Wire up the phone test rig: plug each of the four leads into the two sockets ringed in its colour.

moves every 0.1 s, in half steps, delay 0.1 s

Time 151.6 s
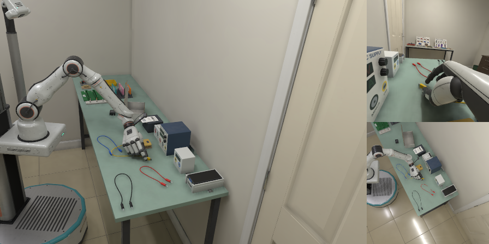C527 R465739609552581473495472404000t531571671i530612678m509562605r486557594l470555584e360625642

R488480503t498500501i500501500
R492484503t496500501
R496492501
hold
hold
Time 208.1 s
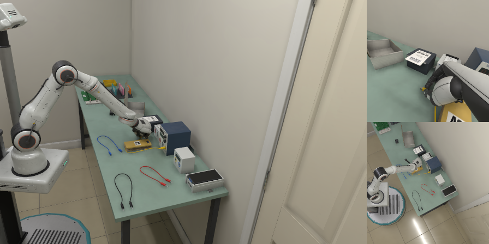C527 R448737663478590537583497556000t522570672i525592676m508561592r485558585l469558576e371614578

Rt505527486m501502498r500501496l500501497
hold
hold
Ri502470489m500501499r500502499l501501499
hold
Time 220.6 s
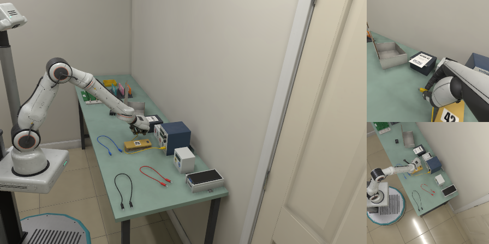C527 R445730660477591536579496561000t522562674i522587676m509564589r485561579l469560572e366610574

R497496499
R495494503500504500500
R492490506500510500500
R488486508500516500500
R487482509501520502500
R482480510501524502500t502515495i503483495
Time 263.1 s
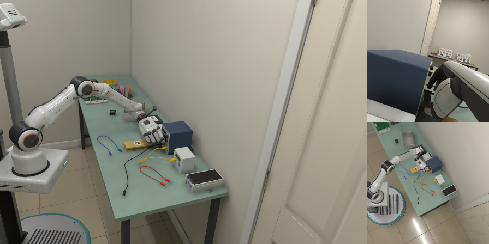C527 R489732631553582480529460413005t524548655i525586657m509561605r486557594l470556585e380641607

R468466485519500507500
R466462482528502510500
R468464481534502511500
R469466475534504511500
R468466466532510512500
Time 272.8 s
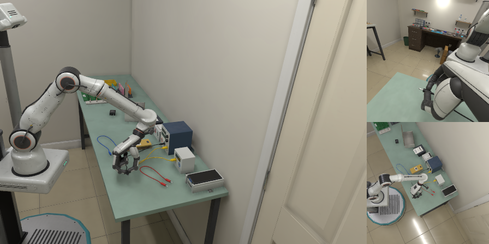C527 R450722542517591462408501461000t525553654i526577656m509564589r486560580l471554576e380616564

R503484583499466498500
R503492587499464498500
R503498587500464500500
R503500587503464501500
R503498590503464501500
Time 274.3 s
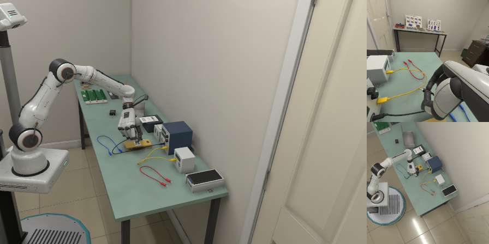C527 R456718616542591494486500401000t525553654i526577656m509564589r486560580l471554576e365615589

R505514583502464499500
R505522579502464499500
R505532576503464501500
R504534567503466501500
R505534557502470499500
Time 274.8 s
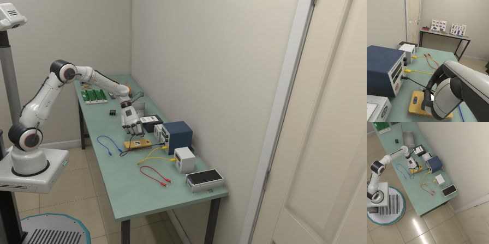C527 R458723640541591507520499402000t525553654i526577656m509564589r486560580l471554576e363619596

R503528544503476498500
R502520535504482499500
R502512521503488501500
R502508511502492499500
R501502504
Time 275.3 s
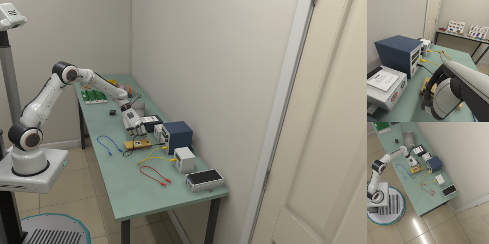C527 R459730653539591516539500408000t525553654i526577656m509564589r486560580l471554576e364622600

hold
hold
hold
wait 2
R499498496
hold
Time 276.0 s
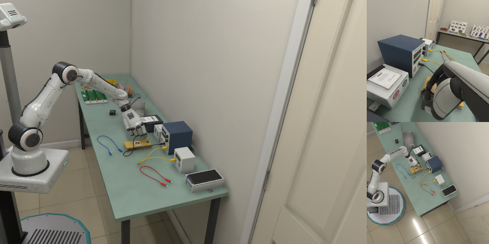C527 R459731654539590517541500409000t525553654i526577656m509564589r486560580l471554576e364622600

hold
hold
R508500502
R521502505498500501500
R536506510
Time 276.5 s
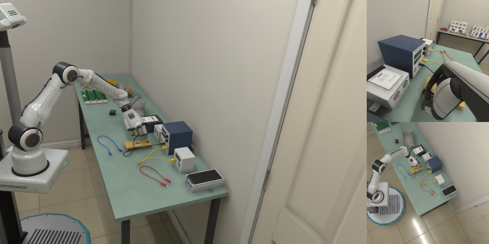C527 R461731654539590517541500409000t525553654i526577656m509564589r486560580l471554576e364622600

R545510513
R543506514501500502500
R535502513
R526498509
R516498506
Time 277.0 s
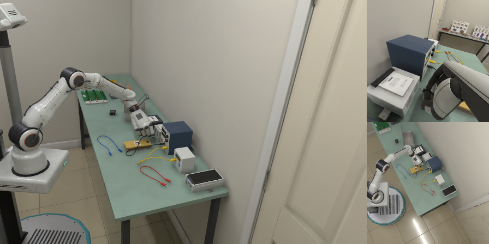C527 R472733658537591516540500409000t525553654i526577656m509564589r486560580l471554576e371629604

R509496503
R507498503
hold
hold
hold
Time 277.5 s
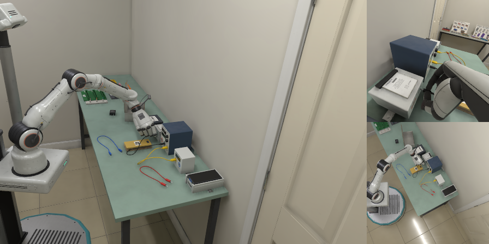C527 R474733659538591517541500409000t524553654i526577656m509564589r486560580l471554576e372632605

R504496502501506497500
R509496506501512497500
R514498510499514498500
R514496507500512500500
R515496504502508499500
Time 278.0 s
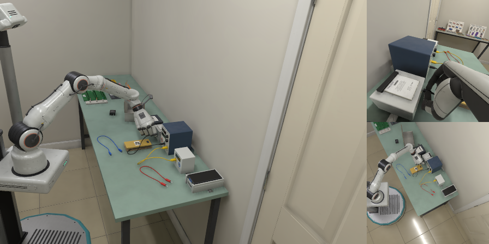C527 R476733660540591513533499406000t524553654i526577656m509564589r486560580l471554576e374636608

R515498504502504499500
R511498502
hold
hold
R506496501t503511495i502489494l500500501
R502496499t500499500i500499500l500500501
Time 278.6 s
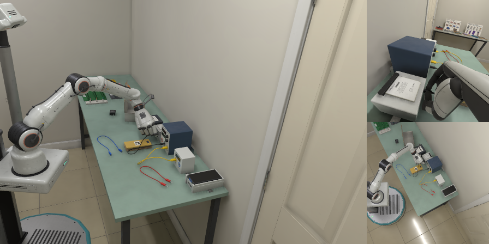C527 R477733661540591513530500405000t522553654i526577656m509564589r486560580l471554576e375638609

R502496499i500501500l501500500
R502496499t500498500i500502500l501500500
R499498498i500502500
Rt500497500i499503500
Rt500496500i499503500
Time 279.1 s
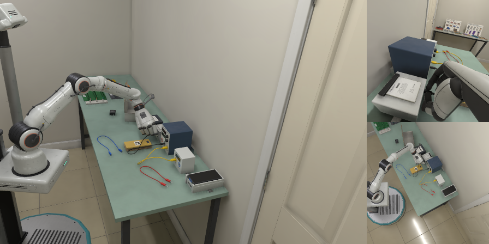C527 R477733661540591513530500405000t522550654i526579656m509564589r486560580l470554577e375638609

hold
Rt501500500i499503500m500498507r500497504l501500502
Rt502502500i500503500m500497510r500498509
Rm500497511r500500507l500501506
Rm500498506r500499504
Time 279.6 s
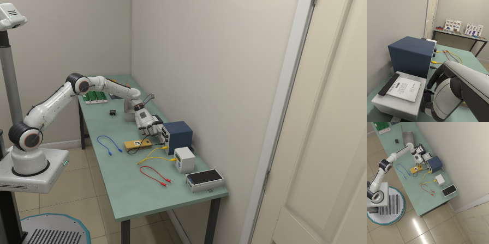C527 R477733661540591513530500405003t523548654i525584657m509561597r486558586l470554579e375638609

R493492497t500495500i499505500m500500503r500500503l500501504
R484486494m500500503r500500503
R471472489t500496501r500500503l501501502
R456458484i500501500m500501503r500500503
R452444472500504500500
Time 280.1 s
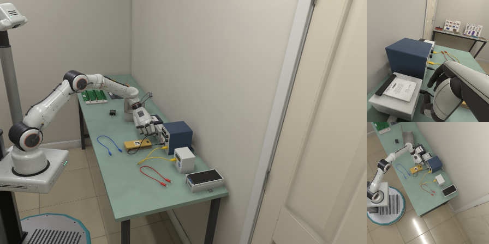C527 R473729659541590513530500405009t524544655i525590657m509560603r486558591l470555584e373634607

R459438450501510502500m499501502r500499502
R479444430502516503500
R502454414504520502500m500501501
R517468407504524502500
R522476401506526501500
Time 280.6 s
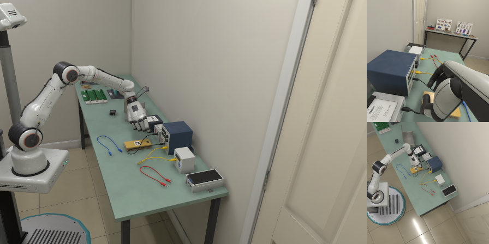C527 R467715643542590511519503402010t524544655i525590657m509562605r486557594l470556585e366620597

R521486399506524501500
R520494397506524501500
R521496399506524501500
R521496402506524501500
R521498402504524499500
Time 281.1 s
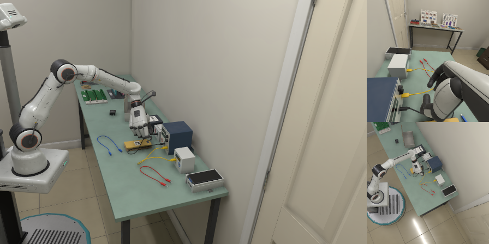C527 R473713615543590508497510401010t524544655i525590657m509562606r486557594l470556585e367615585

R521498399504524499500
R519500400504524499500
R521498399503524498500
R521502402503524498500
R519512403504524499500
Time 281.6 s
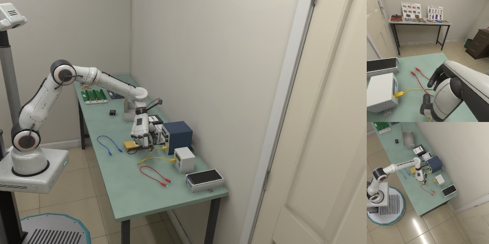C527 R479713588545589502475515404010t524544655i525590657m509562606r486557594l470556585e370613576

R518524406504524499500
R517534411505524497500
R516540419504524495500
R512542429503522498500
R510538443503516498500
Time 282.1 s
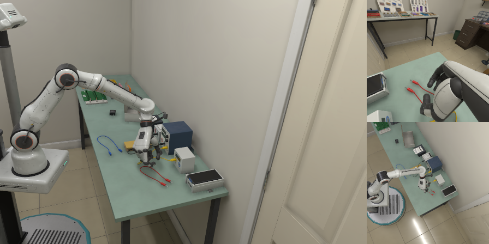C527 R484722564546589497455521413010t524544655i525590657m509562606r486557594l470556585e377615569

R506530455502512499500
R504520466501510497500
R503512479
R500506490500502500500
R499500496500502500500
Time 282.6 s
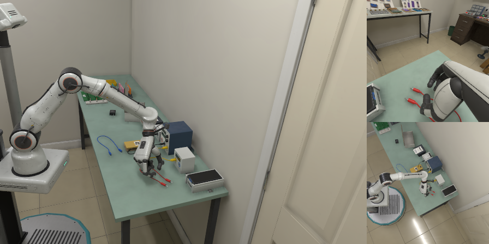C527 R486729554547588494448523418010t524544655i525590657m509562606r486557594l470556585e382618566

R499498498
hold
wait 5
R506506494
R517516486500502500500
R529530475501504502500
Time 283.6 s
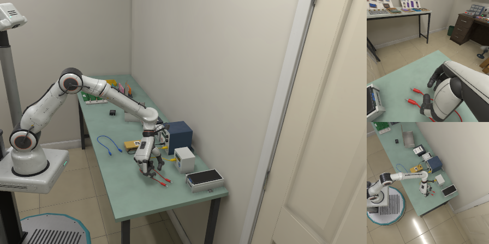C527 R487729554547588494447523418010t524544655i525590657m509562606r486557594l470556585e383619566

R535540469501504502500
R528544474
R516540484501502497500
R504528492
R501516497
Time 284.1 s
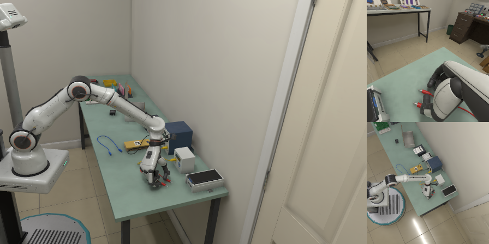C527 R495740548546589493444523420010t524544655i525590657m509562606r486557594l470556585e392627565

R499506498
hold
hold
Rt501505499i500497501
hold
Ri500497501
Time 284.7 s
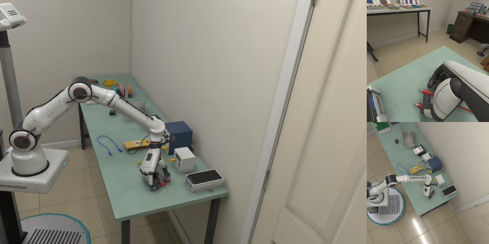C527 R495742547546588492444523420009t524545655i525588655m509562606r486557594l470556585e393628565

R498502501t500503500i500497501
Ri500496501
Rt500502500i500496501
Rt500503500i500496501
R496500501500500500500t500504500i500496500
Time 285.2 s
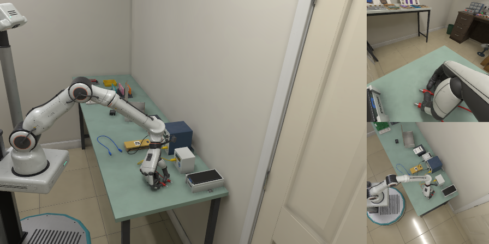C527 R495742547546588492444523420000t525550654i526582656m509562606r486557594l470556585e393628565

Ri501495500
Rt500499500i500499500
R497502499t501508496i502492496m500500498r500501498l500500498
Rt502517490i503485490m500499495r500500496l500500496
Rt503524486i504479486r500500496l501500496
